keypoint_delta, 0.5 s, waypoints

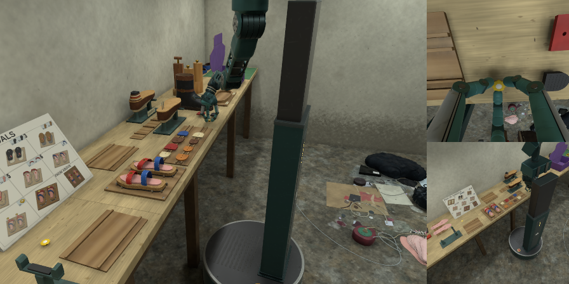R -26 634 1609, 0 100 0, 76 0 65, 21, tips 0 -17 152, 18 10 152, -16 9 153. Base. Camera 1465, 0 44 90, 100 0 0

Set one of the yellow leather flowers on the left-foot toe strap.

R474447409493499540471498519t500508496i488493494m511494494 B500500500
